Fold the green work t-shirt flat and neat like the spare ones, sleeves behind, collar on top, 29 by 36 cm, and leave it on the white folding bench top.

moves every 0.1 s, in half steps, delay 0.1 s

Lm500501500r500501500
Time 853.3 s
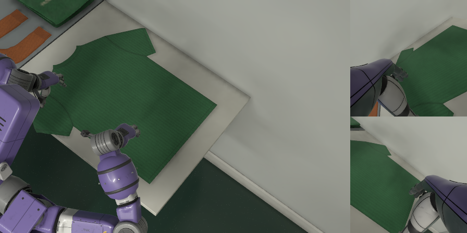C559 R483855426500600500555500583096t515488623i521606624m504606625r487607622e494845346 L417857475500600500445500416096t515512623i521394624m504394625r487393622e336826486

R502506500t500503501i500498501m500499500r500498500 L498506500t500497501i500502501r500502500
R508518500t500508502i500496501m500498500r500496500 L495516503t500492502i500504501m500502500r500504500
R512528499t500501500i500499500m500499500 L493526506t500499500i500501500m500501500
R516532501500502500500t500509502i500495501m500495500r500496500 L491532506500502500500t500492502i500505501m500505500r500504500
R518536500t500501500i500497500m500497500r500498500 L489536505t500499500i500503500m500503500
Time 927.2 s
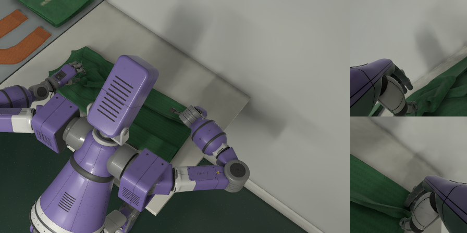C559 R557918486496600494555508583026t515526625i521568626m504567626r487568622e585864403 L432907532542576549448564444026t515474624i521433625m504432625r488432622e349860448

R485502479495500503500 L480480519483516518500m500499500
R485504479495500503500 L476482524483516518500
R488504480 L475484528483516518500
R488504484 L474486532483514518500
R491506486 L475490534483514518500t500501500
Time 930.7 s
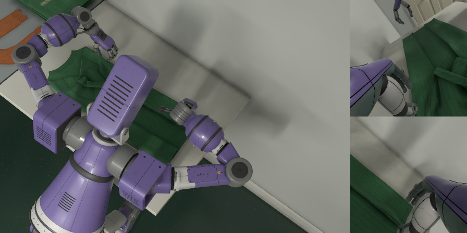C559 R543893480500600499541501591054t515512625i521581626m504582625r487582622e585853402 L458901557502600500409502541032t515477624i521430625m504430625r488429622e386861516

R492492502 L517500504
hold
hold
hold
B499501500
B499504498
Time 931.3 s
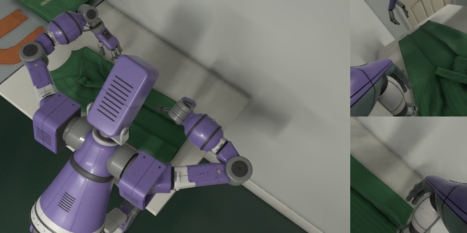C559 R541891480500600500540500592057t515511625i521583626m504583625r487584622e585852404 L461901558500600500412500547032t515477624i521430625m504429625r488429622e392862519

B498508496
B497512494
B495516493
B494520491
B493524489
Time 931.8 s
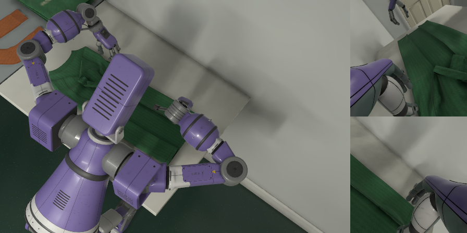C559 R537891480500600500542500591057t515511625i521583626m504583625r487584622e580852403 L458901559500600500413500549032t515477624i521430625m504429625r488429622e390862522

B492527487
B492530485
B491532484
B490535483
B490537483
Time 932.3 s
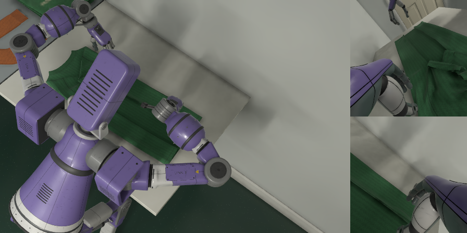C559 R527891481500600500546500589057t515511625i521583626m504583625r487584622e566852402 L451901563500600500415500553032t515477624i521430625m504429625r488429622e381862529

B490540481
B489541481
B488542480
B488541480
B489541480
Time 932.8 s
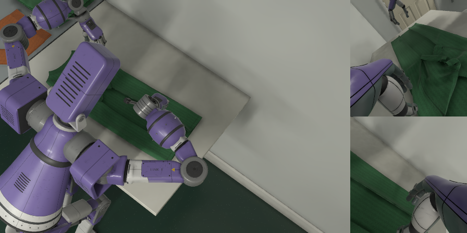C559 R511891483500600500552500585057t515511625i521583626m504583625r487584622e546852401 L442901570500600500419500559032t515477624i521430625m504429625r488429622e370862541

B489540481
B490539482
B490538482
B490537482
B490534484
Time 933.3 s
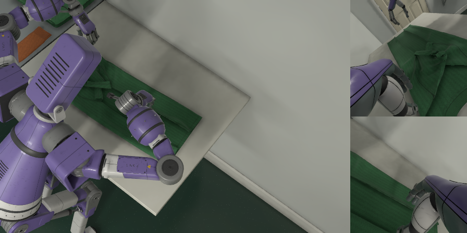C559 R497891486500600500558500582057t515511625i521583626m504583625r487584622e526852402 L433901578500600500423500564032t515477624i521430625m504429625r488429622e360862553

B491531485
B492528487
B493525488
B494521490
B495517491
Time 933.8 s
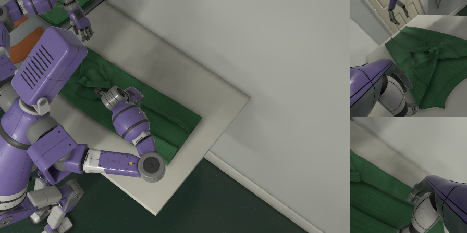C559 R486891488500600500561500579057t515511625i521583626m504583625r487584622e510852403 L427901583500600500426500568032t515477624i521430625m504429625r488429622e352862563

B496513493
B498509495
B499505498
hold
hold
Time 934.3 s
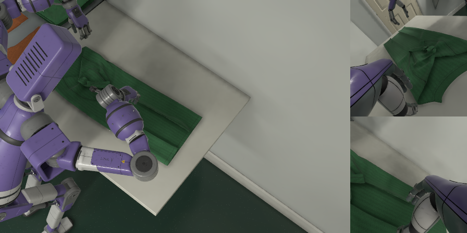C559 R482891489500600500563500578057t515511625i521583626m504583625r487584622e504852404 L425901586500600500428500569032t515477624i521430625m504429625r488429622e349862567

hold
R498500500
R493502504501500506500
R482504510503502514500
R468508515505504523500
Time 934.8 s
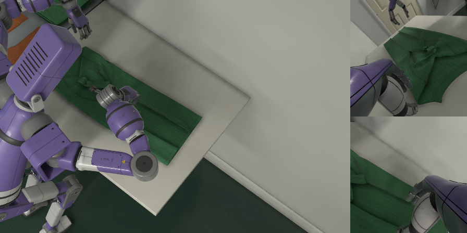C559 R481892490497600500563501578057t515511625i521583626m504583625r487584622e504853404 L426901585500600500427500569032t515477624i521430625m504429625r488429622e349862567

R454508522507504533500e502500510
R438508528508506545500e503500512
R427502532510510555500e503506514
R414498535509514568500e502512520
R404486539507520578500e504512520
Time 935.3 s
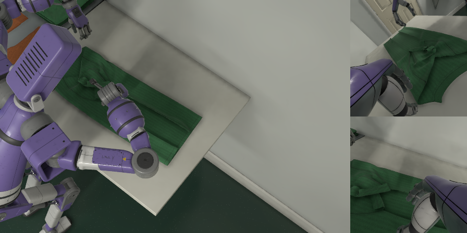C559 R465893497461592508564520574057t515511625i521583626m504583625r487584622e505854408 L426901585500600500427500569032t515477624i521430625m504429625r488429622e349862567

R399470543503526589500e503512524
R396452547497530601500e502514530
R405434553491536610500e502518530
R419418559485540618500e501518533
R437402567477544628500e502524530
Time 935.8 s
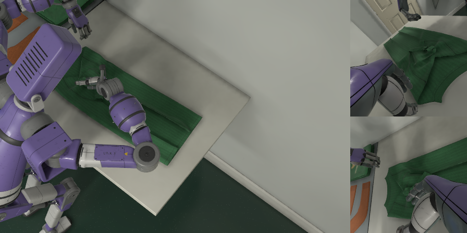C559 R438879509409533525541571558057t515511625i521583626m504583625r487584622e505857415 L426901585500600500427500569032t515477624i521430625m504429625r488429622e349862567

R465396573468548636500e499526533
R496396585458550644500e498528537
R530406592450548648500e496528540
R561426599442548656500
R588456604437548661500
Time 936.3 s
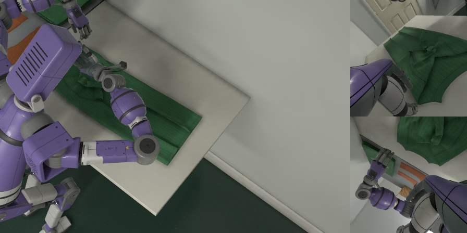C559 R436851531446449567453584526057t515511625i521583626m504583625r487584622e505862425 L426901585500600500427500569032t515477624i521430625m504429625r488429622e349862567

R608494601433548664500
R600518583438542647500
R574520558445532624500
R547514537453524604500e497482523
R530518526453520594500e497474523
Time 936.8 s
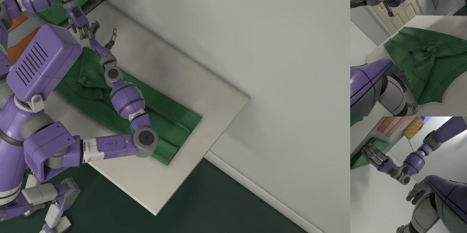C559 R461852553531484594405495530057t515511625i521583626m504583625r487584622e503867434 L426901585500600500427500569032t515477624i521430625m504429625r488429622e349862567

R520528518453520586500
R513538512452520582500
R508544507450524579500
R509558504444530572500
R510574498440536562500
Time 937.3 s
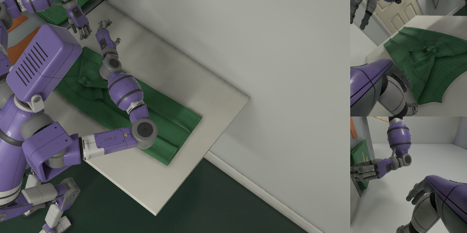C559 R466863556536550579435452559057t515511625i521583626m504583625r487584622e502860440 L426901585500600500427500569032t515477624i521430625m504429625r488429622e349862567

R510582488438538554500
R501576475441536548500
R490566465441534541500
R485558458445532537500
R480548455447528530500e489478523
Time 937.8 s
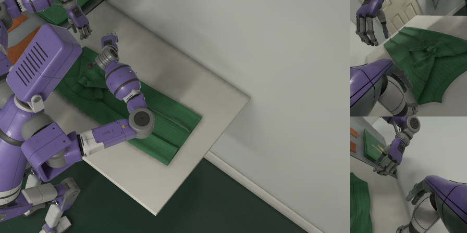C559 R466884549521593530479475594057t515511625i521583626m504583625r487584622e500854447 L426901585500600500427500569032t515477624i521430625m504429625r488429622e349862567

R480538453452524525500e488474521
R480528453455522520500
R478520458463518516500
R482514463468514513500
R485510468473512510500
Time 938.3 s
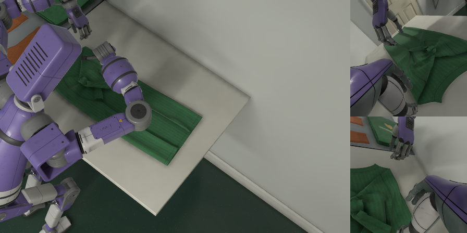C559 R460892536504599489500511599057t515511625i521583626m504583625r487584622e497849452 L426901585500600500427500569032t515477624i521430625m504429625r488429622e349862567

R489506476479508507500
R493504485486506503500
R496502493
R497500497498500500500
hold
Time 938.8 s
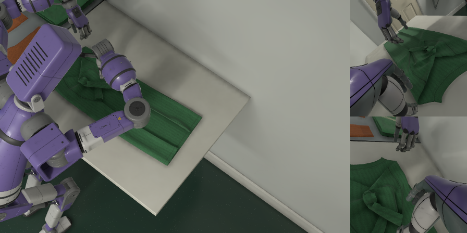C559 R457893531499597476505524597057t515511625i521583626m504583625r487584622e496848454 L426901585500600500427500569032t515477624i521430625m504429625r488429622e349862567

hold
hold
R500514502498500500500e498498502
R499526504
R497538505496500501500
R497544505496500501500
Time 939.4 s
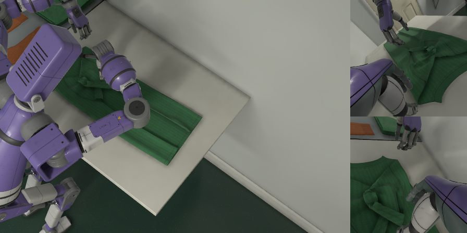C559 R457897531499597475504525597057t515511625i521583626m504583625r487584622e495848455 L426901585500600500427500569032t515477624i521430625m504429625r488429622e349862567

R497550505494500501500
R497552505
R497548505496502501500
R497548505496500499500
R497540505496500499500
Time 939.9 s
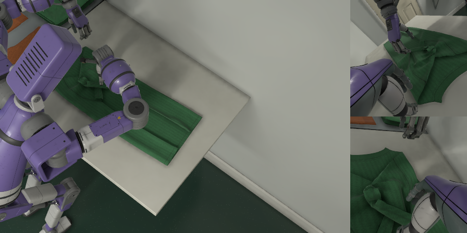C559 R456909532498596471505529595057t515511625i521583626m504583625r487584622e495855457 L426901585500600500427500569032t515477624i521430625m504429625r488429622e349862567

R498534502
R499520494
R499510484
R499502476e510494481
R500500473
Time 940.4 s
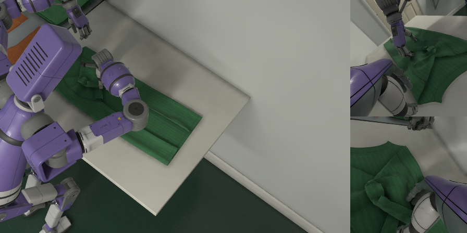C559 R456915531498595469505531595057t515511625i521583626m504583625r487584622e494859458 L426901585500600500427500569032t515477624i521430625m504429625r488429622e349862567

R500500471
R499502467
R499498467
R499498467
R497498468
